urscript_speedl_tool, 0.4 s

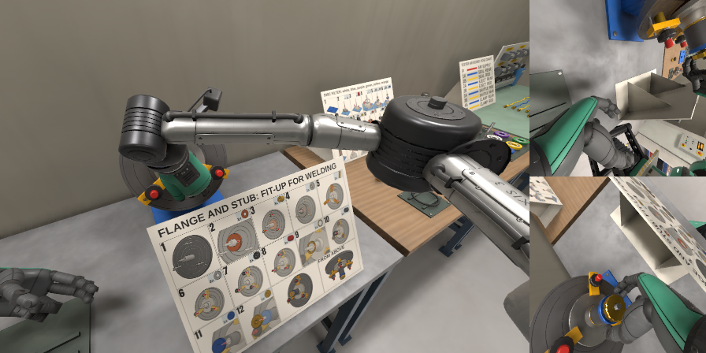R -166 291 399, -47 43 77, 55 83 -12, 59, tips 15 10 124, 24 84 125, 6 84 126, -10 40 65, -21 39 57. L -323 381 168, 94 -6 -33, -23 -83 -50, 75, tips 15 -2 124, 23 -92 126, 6 -91 125, -10 -40 66, -22 -39 60. Base. Head -10 36. Camera 544, 0 62 78, 100 -1 0

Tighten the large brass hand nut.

speedl(in_tool([-0.005, -0.001, -0.001, 0.00, 0.00, -1.89]), a=5) # right
rq_move(97) # right
set_thumb([0.000, 0.000, 0.000]) # right
set_index([0.000, 0.000, 0.000]) # right
set_middle([0.000, 0.000, 0.000]) # right
set_ring([0.000, 0.000, 0.003]) # right
set_little([-0.001, 0.000, 0.006]) # right
speedl(in_tool([0.000, 0.000, 0.000, 0.00, 0.00, 0.00]), a=5) # left
rq_move(56) # left
set_thumb([0.000, 0.000, 0.000]) # left
set_index([0.000, 0.000, 0.000]) # left
set_middle([0.000, 0.000, 0.000]) # left
set_ring([0.000, 0.000, 0.000]) # left
set_little([0.000, 0.000, 0.000]) # left
set_base([0.000, 0.000, 0.000])
set_head([0.00, 0.00])
